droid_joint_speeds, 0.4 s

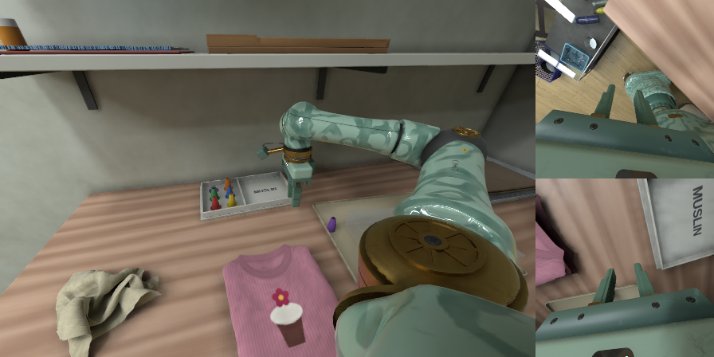R joints 95 105 -74 116 133 -115 11, 353 -519 79, 0 0 -100, 63 -77 0, 33. L joints 101 50 -64 131 157 -140 116, 402 199 134, 0 0 -100, -34 -94 0, 34. Torso joints 189. Base. Head -60 31. Camera 181 -78 424, 43 -74 -52, -87 -50 0

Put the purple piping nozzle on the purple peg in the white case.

[0.20, 0.72, -0.24, 0.36, -0.02, 0.07, -0.40, 0.70, -0.02, 0.00, 0.00, 0.00, -0.01, 0.00, -0.01, 0.69, 0.003, 0.000, 0.000, 0.000, 0.00, 0.00]
